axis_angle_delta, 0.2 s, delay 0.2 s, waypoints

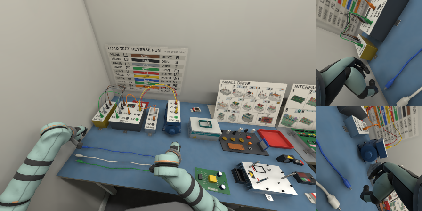R 352 -144 78, 1 -43 -90, 96 -25 13, 10, tips 14 23 90, 15 55 92, 5 36 62. L 492 361 84, 1 30 -96, -99 16 4, 10, tips 14 -24 90, 15 -55 91, 5 -36 62. Base. Head -7 36. Camera 132 -9 602, 74 -10 -66, -12 -99 1

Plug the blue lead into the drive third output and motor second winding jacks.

right position: 0.3 -0.3 -3.9; rotation: -0.45 0.84 0.31 10.0; gripper: 0.9; thumb: 0.1 0.0 0.0; index: 0.0 0.0 0.0; middle: 0.0 0.0 -0.1
left position: -0.4 1.6 -4.5; rotation: 0.88 -0.36 -0.32 14.0; gripper: 0.9; thumb: 0.2 0.0 -0.1; index: 0.0 0.1 0.0; middle: 0.0 0.0 0.0
base: 0.0 0.0 0.0
